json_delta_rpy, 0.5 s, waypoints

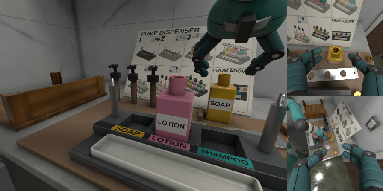R 358 -349 436, 50 47 -73, 78 -61 14, 38, tips 0 -28 145, 12 26 147, -12 26 147. L 489 -149 138, 65 -27 -71, -38 -93 0, 65, tips 0 42 145, 12 -41 146, -12 -41 146. Base. Head 4 17. Camera 201 6 166, 95 6 -30, 6 -100 0

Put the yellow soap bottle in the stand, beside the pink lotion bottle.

{"right": {"position": {"x": 0.4, "y": -0.6, "z": -0.6}, "thumb": {"thumb_x": 0.0, "thumb_y": -0.4, "thumb_z": 0.5}, "index": {"index_x": 0.0, "index_y": 0.4, "index_z": 0.1}, "middle": {"middle_x": 0.0, "middle_y": 0.4, "middle_z": 0.1}}, "left": {"position": {"x": 18.4, "y": -7.3, "z": -47.7}, "rotation": {"roll": -0.3, "pitch": -0.5, "yaw": -0.8}, "grip": 0.53, "thumb": {"thumb_x": 0.0, "thumb_y": 0.9, "thumb_z": 0.0}, "index": {"index_x": 0.0, "index_y": -0.3, "index_z": 0.0}, "middle": {"middle_x": 0.0, "middle_y": -0.3, "middle_z": 0.0}}, "base": {"forward": 0.1, "left": 0.0, "turn_left": 0.0}}
